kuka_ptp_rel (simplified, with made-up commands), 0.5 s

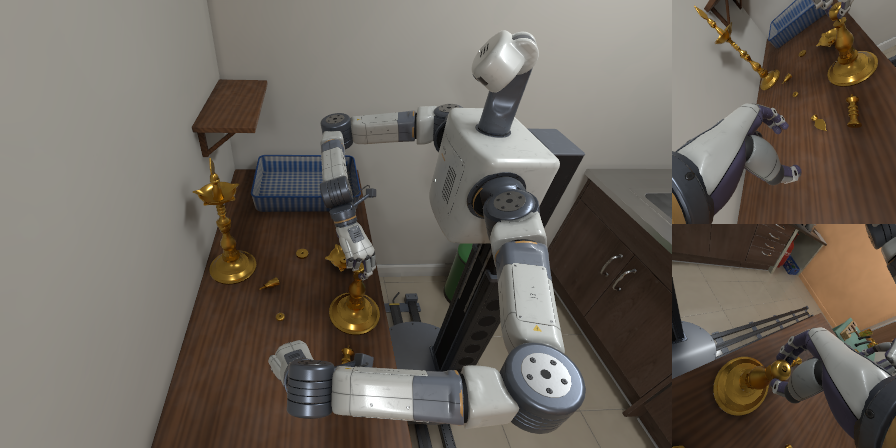R joints 79 15 -91 105 100 -58 -37, 351 108 1003, 0 0 -100, -51 86 0, 29, tips 16 24 124, 24 68 125, 6 67 125, -10 43 56, -22 42 51. L joints 65 76 -73 86 -58 66 108, 503 407 996, 1 -4 -100, -33 94 -4, 62, tips 15 -8 124, 24 -85 125, 6 -85 126, -10 -40 66, -22 -40 59. Torso joints 770. Base. Camera 476 770 1721, -6 -76 -64, -100 5 4

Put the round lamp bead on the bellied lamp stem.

R: PTP_REL {A1 -1.13, A2 -0.05, A3 -0.68, A4 -0.51, A5 -0.96, A6 0.59, A7 -0.64}
R: GRIP(13.6)
L: GRIP(62.0)
